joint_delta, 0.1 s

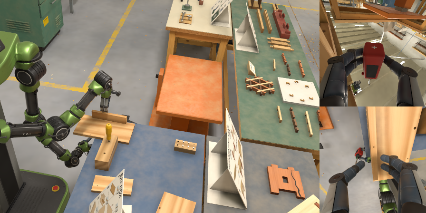R joints -53 54 74 19 -100 151, 451 320 878, 0 -12 -99, 1 -99 12, 35, tips 0 -27 146, 12 26 146, -12 26 146. L joints -6 -12 58 -104 -93 61, 386 387 547, 76 56 33, -57 82 -7, 35, tips 0 27 145, 12 -25 146, -12 -25 146. Torso joints 378. Base. Camera 873 -1064 2108, -6 77 -64, 98 16 9

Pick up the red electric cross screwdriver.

R500500501500500500501t500500500i500501500m500500500 L397495474485492495485t500467486i500528489m500527490 B500500500
